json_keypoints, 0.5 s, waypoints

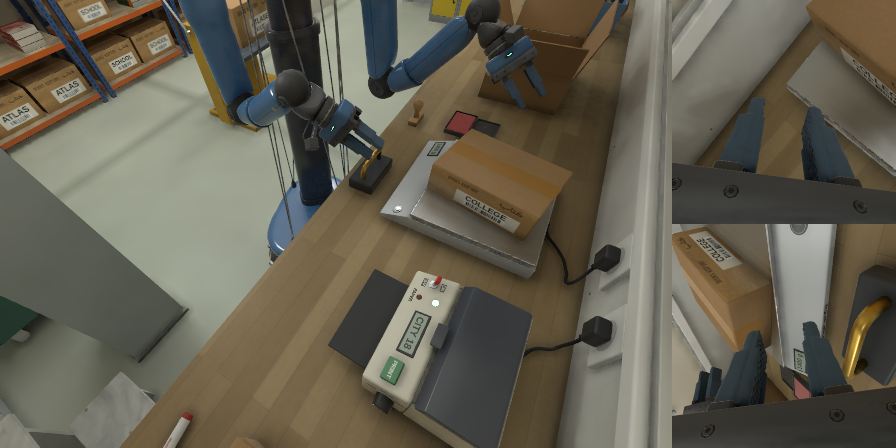R 436 104 138, 37 72 -59, -34 -49 -81, 34. L 433 485 194, 74 34 -58, -10 -80 -59, 35. Camera 994 -86 620, -60 9 -80, 22 97 -5
{"right": {"points": [391.5, 17.9, 208.7, 445.1, 117.1, 159.6, 427.0, 90.8, 116.2]}, "left": {"points": [343.6, 444.6, 263.7, 430.1, 463.3, 178.1, 435.4, 507.2, 210.8]}}

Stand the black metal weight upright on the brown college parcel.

{"right": {"points": [323.2, -25.2, 184.7, 377.3, 73.3, 134.6, 354.3, 49.4, 92.0]}, "left": {"points": [348.1, 468.0, 277.8, 434.4, 487.9, 192.3, 439.1, 531.8, 224.9]}}
